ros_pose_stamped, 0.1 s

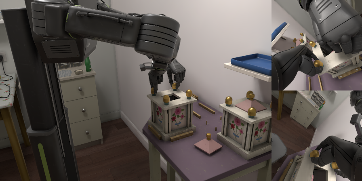R 349 53 176, 1 -2 -100, -27 96 -3, 8, tips 13 26 104, 13 56 105, 5 37 60, -9 34 53, -18 33 48. L 438 101 175, -1 2 -100, -58 81 2, 8, tips 13 -25 104, 13 -56 105, 6 -36 60, -8 -34 54, -18 -33 48. Base. Camera 352 -877 555, -8 92 -37, 100 6 -6
right_pose: {position: {x: 0.3495, y: 0.0529, z: 0.1759}, orientation: {x: -0.134, y: 0.991, z: -0.013, w: 0.005}}
right_gripper: {position: 0.0082}
right_thumb: {thumb_x: 0.0127, thumb_y: 0.0257, thumb_z: 0.1039}
right_index: {index_x: 0.0130, index_y: 0.0562, index_z: 0.1051}
right_middle: {middle_x: 0.0050, middle_y: 0.0366, middle_z: 0.0603}
right_ring: {ring_x: -0.0087, ring_y: 0.0337, ring_z: 0.0534}
right_little: {little_x: -0.0177, little_y: 0.0332, little_z: 0.0485}
left_pose: {position: {x: 0.4382, y: 0.1014, z: 0.1752}, orientation: {x: 0.305, y: -0.952, z: -0.010, w: 0.000}}
left_gripper: {position: 0.0081}
left_thumb: {thumb_x: 0.0130, thumb_y: -0.0253, thumb_z: 0.1036}
left_index: {index_x: 0.0130, index_y: -0.0557, index_z: 0.1049}
left_middle: {middle_x: 0.0055, middle_y: -0.0362, middle_z: 0.0595}
left_ring: {ring_x: -0.0083, ring_y: -0.0337, ring_z: 0.0537}
left_little: {little_x: -0.0177, little_y: -0.0332, little_z: 0.0480}
base: {forward: 0.0000, left: 0.0000, turn_left: 0.000}

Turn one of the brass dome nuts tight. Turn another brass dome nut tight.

right_pose: {position: {x: 0.3488, y: 0.0539, z: 0.1763}, orientation: {x: 0.061, y: 0.998, z: -0.004, w: 0.000}}
right_gripper: {position: 0.0000}
right_thumb: {thumb_x: 0.0147, thumb_y: 0.0465, thumb_z: 0.0960}
right_index: {index_x: 0.0164, index_y: 0.0334, index_z: 0.0962}
right_middle: {middle_x: 0.0049, middle_y: 0.0366, middle_z: 0.0586}
right_ring: {ring_x: -0.0088, ring_y: 0.0337, ring_z: 0.0518}
right_little: {little_x: -0.0168, little_y: 0.0332, little_z: 0.0467}
left_pose: {position: {x: 0.4408, y: 0.1015, z: 0.1770}, orientation: {x: 0.118, y: -0.993, z: 0.000, w: 0.000}}
left_gripper: {position: 0.0000}
left_thumb: {thumb_x: 0.0147, thumb_y: -0.0440, thumb_z: 0.0964}
left_index: {index_x: 0.0165, index_y: -0.0318, index_z: 0.0959}
left_middle: {middle_x: 0.0055, middle_y: -0.0361, middle_z: 0.0579}
left_ring: {ring_x: -0.0083, ring_y: -0.0337, ring_z: 0.0521}
left_little: {little_x: -0.0167, little_y: -0.0331, little_z: 0.0463}
base: {forward: 0.0000, left: 0.0001, turn_left: 0.000}
